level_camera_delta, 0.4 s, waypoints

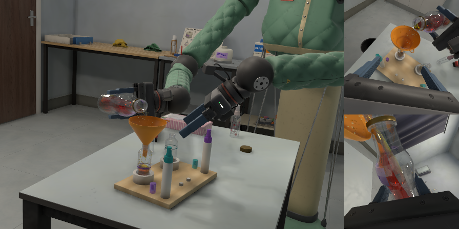R -144 259 1068, -86 3 -51, -12 -98 15, 58. L 61 269 949, -71 70 9, 12 0 99, 110. Base. Camera 449, 2 25 97, 100 -9 0

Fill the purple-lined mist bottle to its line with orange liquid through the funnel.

R500499500500500500496
